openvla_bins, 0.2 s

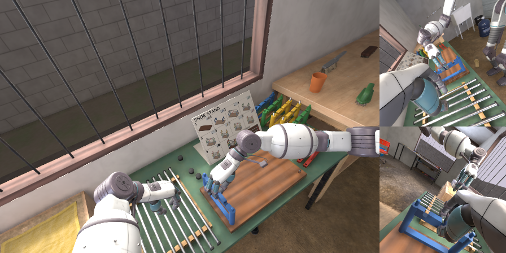R 118 276 831, -12 83 54, -85 19 -49, 14, tips 22 40 153, 34 74 155, 9 75 154. L -80 300 732, 13 73 67, -80 47 -36, 19, tips 21 -38 153, 34 -77 155, 9 -78 154. Base. Camera 918, -13 -73 -67

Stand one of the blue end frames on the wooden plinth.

128 131 130 128 128 128 0 128 128 128 127 128 128 127 129 129 128 128 128 128 128 128 40 128 128 128 128 128 128 128 128 128 128 128 128
